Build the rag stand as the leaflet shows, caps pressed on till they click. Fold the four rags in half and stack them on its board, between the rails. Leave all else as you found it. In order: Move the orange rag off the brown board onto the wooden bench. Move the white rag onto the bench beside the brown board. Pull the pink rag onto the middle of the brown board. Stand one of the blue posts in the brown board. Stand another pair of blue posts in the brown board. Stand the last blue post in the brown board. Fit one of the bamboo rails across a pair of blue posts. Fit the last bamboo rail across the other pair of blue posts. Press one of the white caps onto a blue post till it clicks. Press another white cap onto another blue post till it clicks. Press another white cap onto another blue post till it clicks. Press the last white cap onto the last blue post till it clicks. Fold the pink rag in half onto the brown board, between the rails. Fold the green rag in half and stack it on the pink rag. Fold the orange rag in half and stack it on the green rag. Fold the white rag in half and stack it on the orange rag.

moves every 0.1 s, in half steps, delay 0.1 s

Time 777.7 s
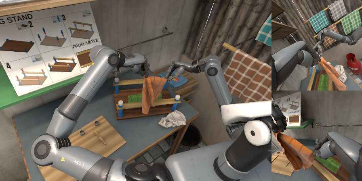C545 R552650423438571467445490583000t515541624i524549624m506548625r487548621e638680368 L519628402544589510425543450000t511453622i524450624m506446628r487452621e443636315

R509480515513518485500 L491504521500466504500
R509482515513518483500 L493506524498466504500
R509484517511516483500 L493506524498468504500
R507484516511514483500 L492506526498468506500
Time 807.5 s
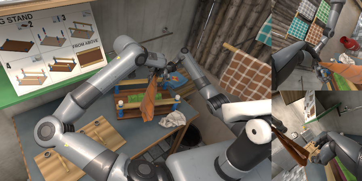C545 R540667431472537411404495528036t517521624i526573625m506573624r485573621e609656385 L532624401517591539402521494000t511451621i524452623m506445628r487452621e447623323

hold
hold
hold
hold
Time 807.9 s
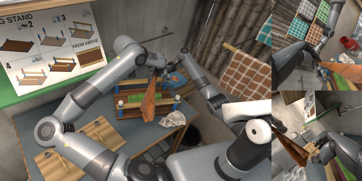C545 R540667431472537411404495528036t517521624i526573625m506573624r485573621e609656385 L532624401517591539402521494000t511451621i524452623m506445628r487452621e447623323

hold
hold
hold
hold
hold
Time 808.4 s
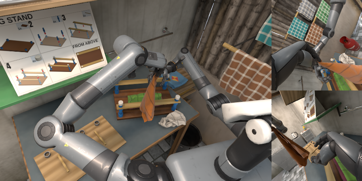C545 R540667431472537411404495528036t517521624i526573625m506573624r485573621e609656385 L532624401517591539402521494000t511451621i524452623m506445628r487452621e447623323

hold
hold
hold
R500498492t500502500i500497500m500498500r500498500
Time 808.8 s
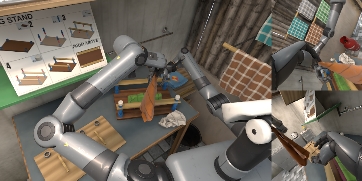C545 R540667431472537411404495528036t517521624i526573625m506573624r485573621e609656385 L532624401517591539402521494000t511451621i524452623m506445628r487452621e447623323

R499496486t500503500m500499500r500497500
R499494478t501512498i499493499m500497500
R500494470t500501500i500498500m500499500
R498496468t500508499i500495499m500497500
